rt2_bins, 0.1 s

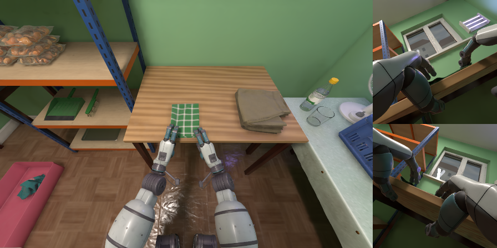R 570 -63 741, 88 34 -34, 32 12 94, 77, tips 21 10 153, 30 108 154, 5 107 155. L 573 63 770, 91 -23 -34, -33 8 -94, 75, tips 22 -10 153, 30 -106 154, 5 -106 155. Base. Head 0 54. Camera 209 0 1382, 58 0 -81, 0 -100 0

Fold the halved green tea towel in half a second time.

0 128 128 128 128 128 128 94 128 128 128 128 128 128 128 127 127 128 128 128 128 128 128 94 128 128 128 128 128 128 128 128 128 128 128 128 128 128
